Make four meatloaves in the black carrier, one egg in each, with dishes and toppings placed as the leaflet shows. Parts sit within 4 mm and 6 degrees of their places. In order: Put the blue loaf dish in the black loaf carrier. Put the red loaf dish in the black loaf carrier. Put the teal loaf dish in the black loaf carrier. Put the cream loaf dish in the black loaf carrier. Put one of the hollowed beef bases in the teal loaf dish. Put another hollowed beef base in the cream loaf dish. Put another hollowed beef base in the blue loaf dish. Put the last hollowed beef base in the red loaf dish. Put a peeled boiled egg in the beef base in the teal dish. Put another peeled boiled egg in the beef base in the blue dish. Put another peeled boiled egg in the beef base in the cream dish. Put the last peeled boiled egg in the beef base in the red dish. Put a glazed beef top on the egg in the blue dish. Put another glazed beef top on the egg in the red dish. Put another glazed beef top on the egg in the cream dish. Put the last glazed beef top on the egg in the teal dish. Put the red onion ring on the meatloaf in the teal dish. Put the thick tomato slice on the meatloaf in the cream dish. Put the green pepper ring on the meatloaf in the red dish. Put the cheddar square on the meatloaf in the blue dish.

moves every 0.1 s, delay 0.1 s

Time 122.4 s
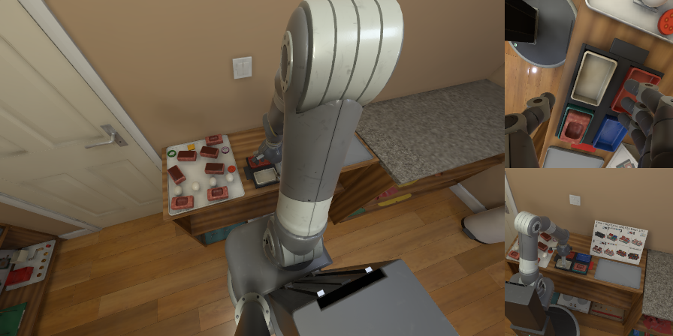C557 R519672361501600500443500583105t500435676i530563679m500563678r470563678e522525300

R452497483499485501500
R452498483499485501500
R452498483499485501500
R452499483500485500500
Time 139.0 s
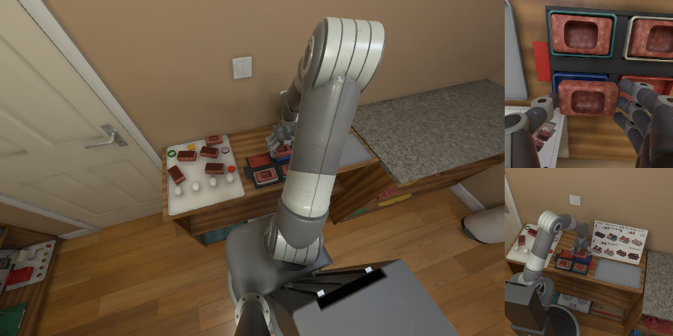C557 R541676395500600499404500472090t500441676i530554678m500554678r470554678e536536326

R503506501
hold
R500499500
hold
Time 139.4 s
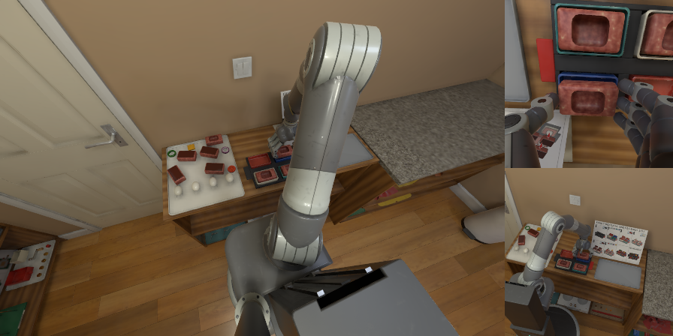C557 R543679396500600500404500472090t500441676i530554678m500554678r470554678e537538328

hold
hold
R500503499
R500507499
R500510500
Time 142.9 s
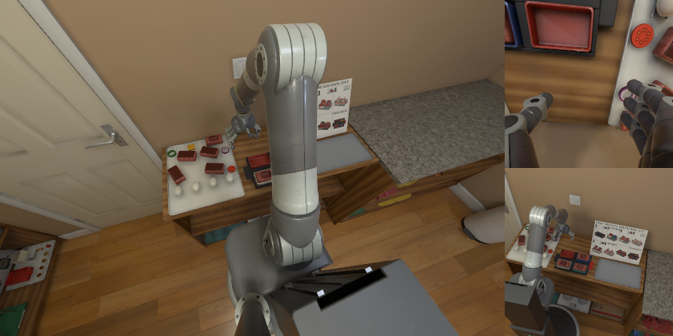C557 R487671407497599510405500470112t500431676i530567678m500567678r470566678e516538328

R449501510501499500500
R449502510
R449503509500499501500
R449504510500499501500
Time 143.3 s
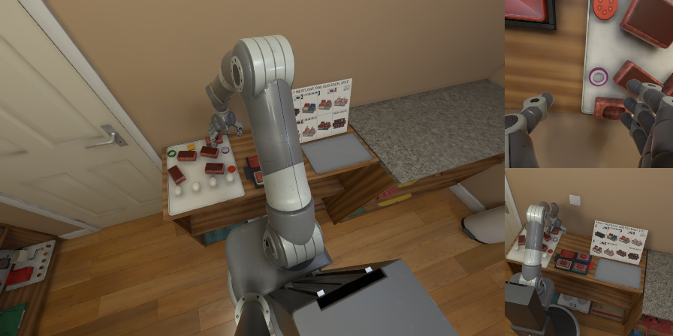C557 R464671412497599510405500469112t500431676i530567678m500567678r470566678e505544333

R450505510
R453507509501499500500
R458509508
R466510507500499501500
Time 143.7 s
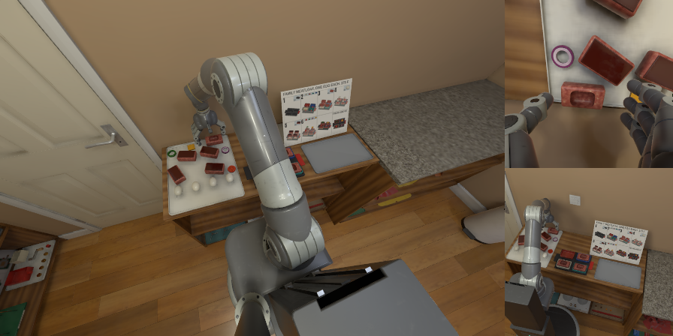C557 R442674416497600510405501467112t500431676i530567678m500567678r470566678e493554339

R473510505
R483511503
R491510501
R497505501
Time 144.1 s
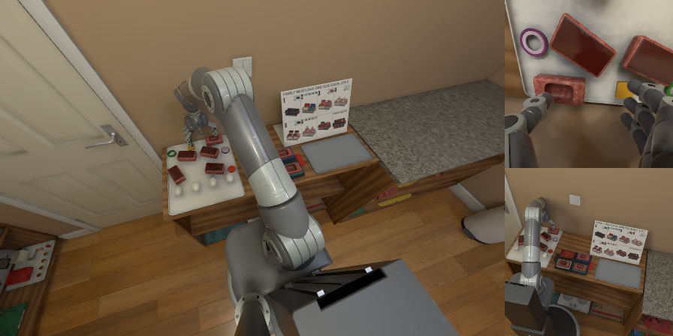C557 R432679418497600509406500467112t500431676i530567678m500567678r470566678e486562342

hold
R500500500
hold
hold
R500504501
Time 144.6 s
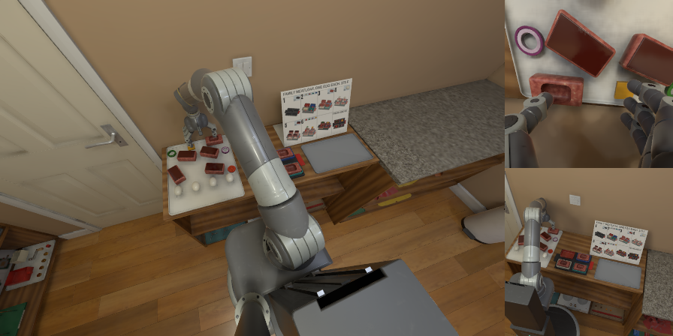C557 R431680418496599509406500467112t500431676i530567678m500567678r470566678e486563343

R500508501500501500500
R500512501
R500513501
R500510500
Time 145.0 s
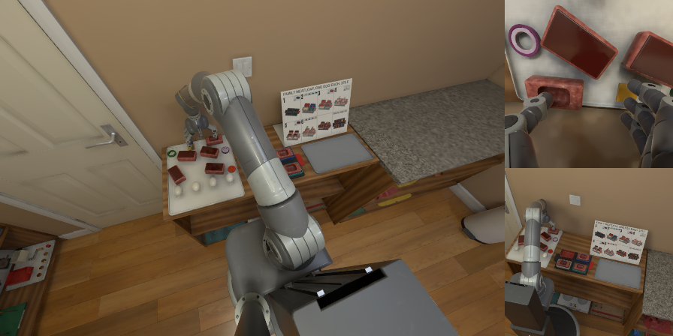C557 R431684419497599509405500468112t500431676i530567678m500567678r470566678e485565344

R501506500
R504502500
R508500501
R509499501
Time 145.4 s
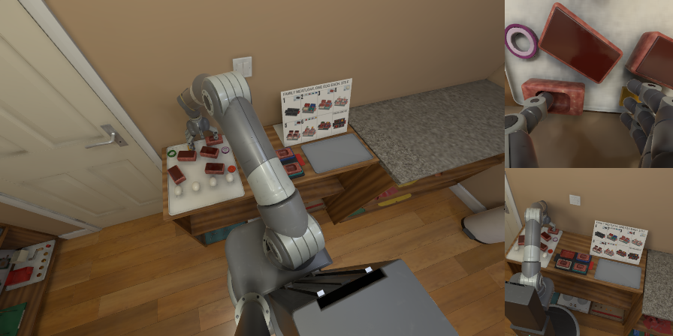C557 R432686419497599510405500468112t500431676i530567678m500567678r470566678e485566345

R510500501
R510501501
R509500501
R509500501
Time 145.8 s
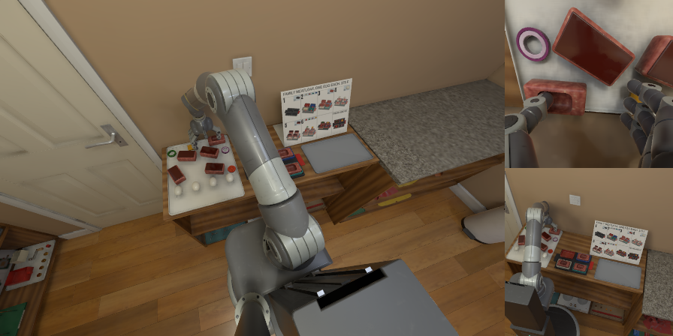C557 R436686419496599510405500467112t500431676i530567678m500567678r470566678e487565345

R509499501t500500499
R505496501
R500493500
R498489499
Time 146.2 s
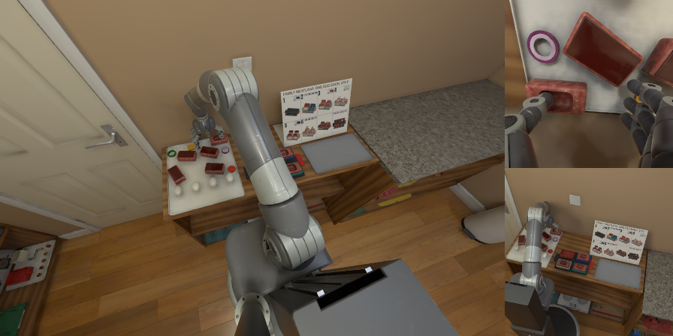C557 R439685420496599510405500468112t500431676i530567678m500567678r470566678e489563345

R500487500
R508488503500501500500
R516490506500502500500
R523494508500503500500
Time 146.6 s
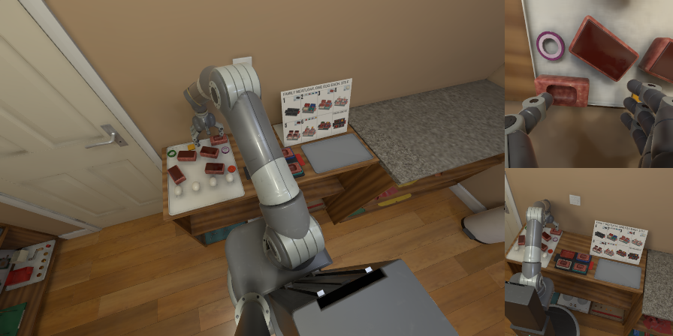C557 R441680420497599510405500468112t500431675i530567678m500567678r470566678e490561343

R526498509500504500500
R522501507e506497500
R514501505e503499500
R506501502
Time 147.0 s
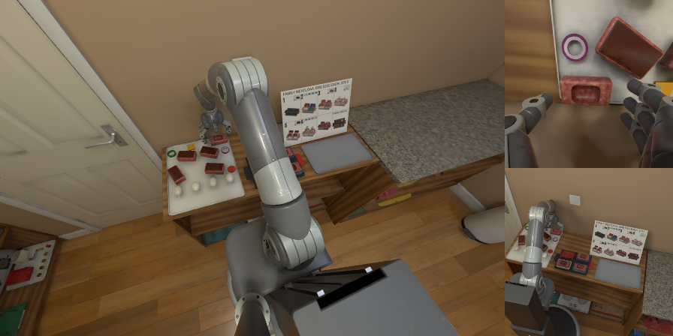C557 R451679424497599510404500472112t500431675i530567678m500567678r470566678e494558344

hold
hold
hold
R499505501t500503501i500497500m500497500r500497500
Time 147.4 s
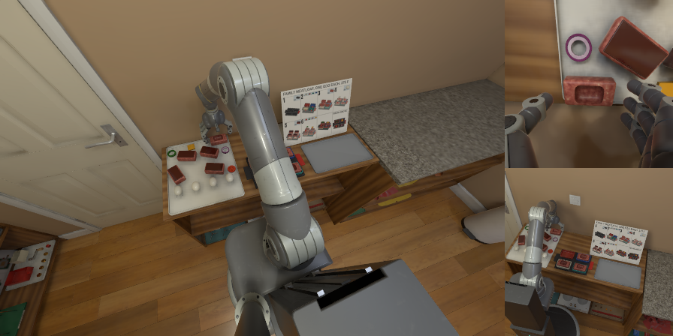C557 R452679424497599510404500472112t500431675i530567678m500567678r470566678e495558344

R499510501i500499500m500499500r500499500
R500514501t500506501i500498500m500498500r500498500
R500514500t500499500i500501500m500500499r500500499
R500512500t500503500i500498500m500498500r500498500
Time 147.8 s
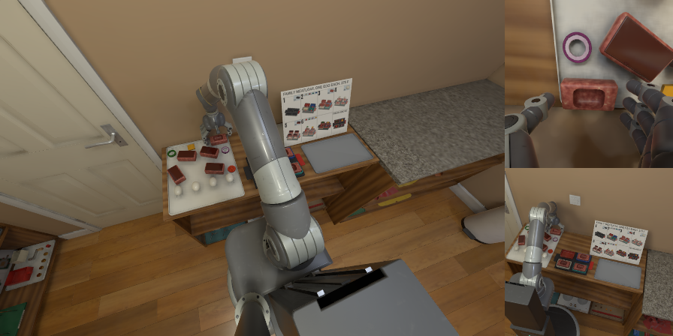C557 R452684424497599510404500472107t500435676i530566678m500565678r470565678e494560345

R500507500500499500500t500500499r500499500
R500503500t500502500m500498500r500498500
Rt500499500m500499500r500499500
hold
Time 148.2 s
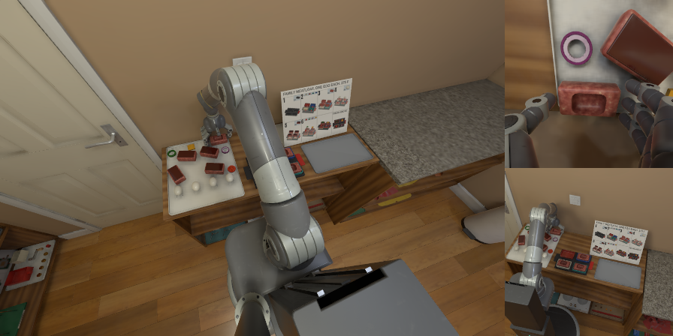C557 R452687424497599510404500471105t500434676i530564678m500563678r470563678e494562347

hold
Rt500504500i500496500m500495500r500495500
hold
Ri500496500m500495500r500495500
Rt500503500i500496500m500495500r500495500
Ri500496500m500495500r500495500
Rt500502500i500496500m500495500r500495500
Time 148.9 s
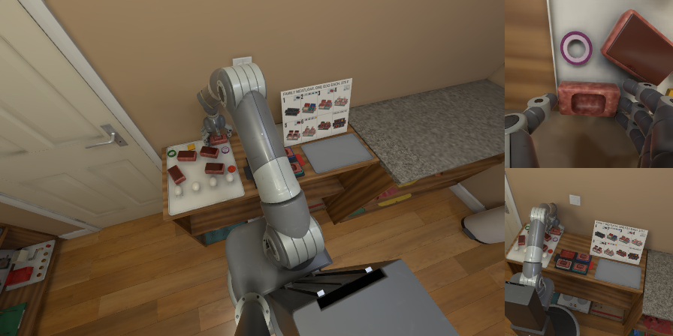C557 R451687424497599510404500471096t500438676i530559678m500557678r470557678e494562347

Rt500498500i500496500m500500501r500499500
Ri500495500m500501500
Rt500499500
Ri500495500
Ri500495500
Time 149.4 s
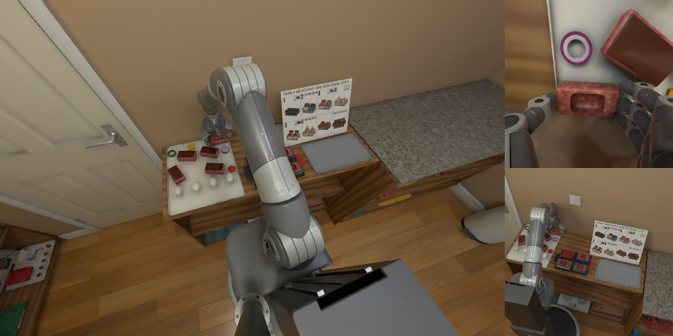C557 R451687424497599510404500471097t500437676i530553678m500557678r470556678e494562347

Rt500503500i500500499
Rt500507500i500499500m500498500r500497500
Rt500511500i500497500m500495500r500495500
Rt500513500i500495500m500494500r500494500
Rt500511500i500494500r500494500
R500497500t500511500i500493500m500494500r500493500
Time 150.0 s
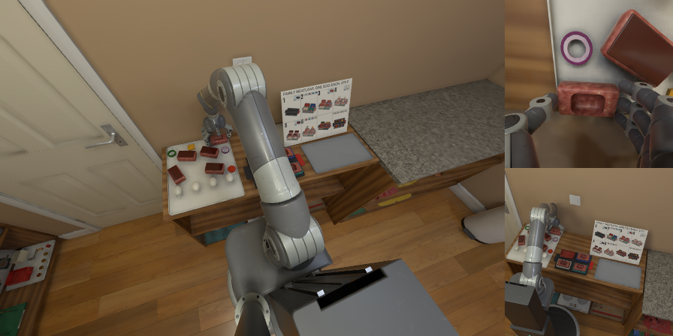C557 R452687424497599510404500471092t500440676i530553678m500556678r470555678e494562347

R500492500r500492500
R502485498m500494500
R506479496
R513476492
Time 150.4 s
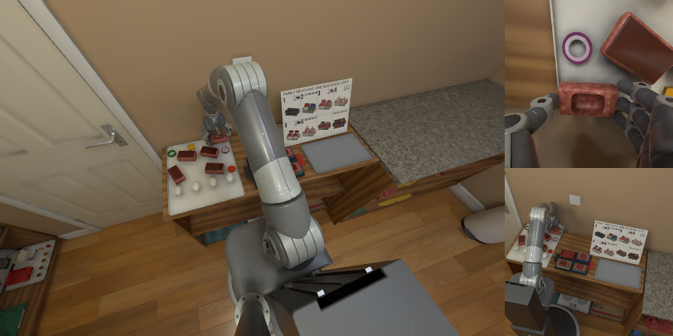C557 R452684424497599510404500471090t500441676i530551678m500555678r470554678e495560345

R522477486
R531480480499500500500
R537484476497500499500
R540488474495500498500
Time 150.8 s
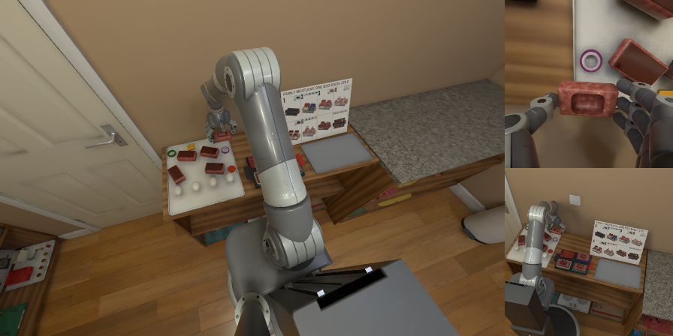C557 R461674418497599510404500471090t500441676i530550678m500554678r470554678e502550339

R542492474495500498500
R543495473495501498500
R543497473495501498500
R543500473496500499500
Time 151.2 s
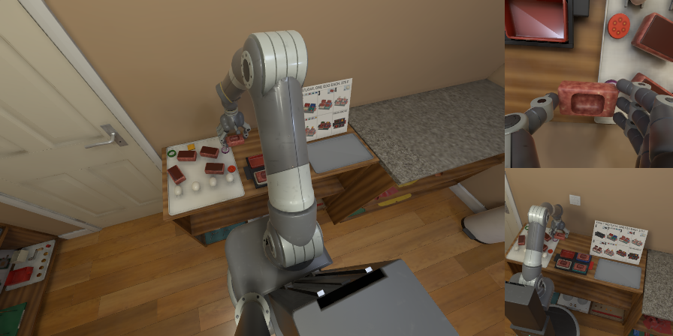C557 R480670406499600504404500472090t500441676i530550678m500554678r470554678e511541331

R543503473
R541505474
R537507476
R531510480499500499500
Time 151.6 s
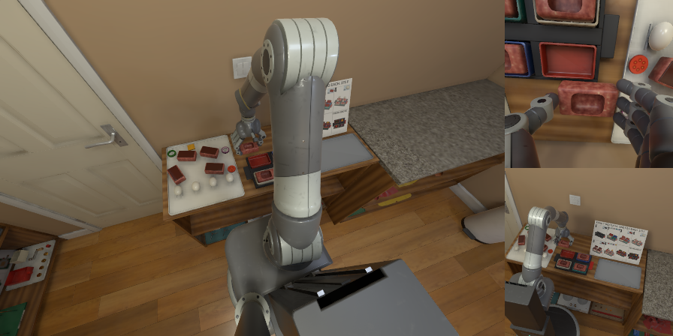C557 R498671394499600501404500471090t500441676i530550678m500554678r470554678e519535324

R524512485
R517512489
R509511494
R504508497
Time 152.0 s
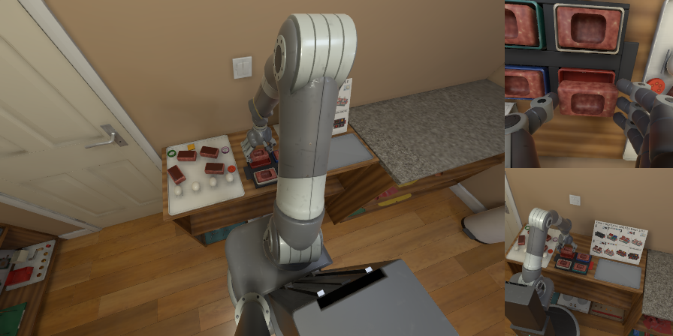C557 R509676387500600500404500471090t500441676i530550678m500554678r470554678e523534322

R501504499
hold
hold
R500503500
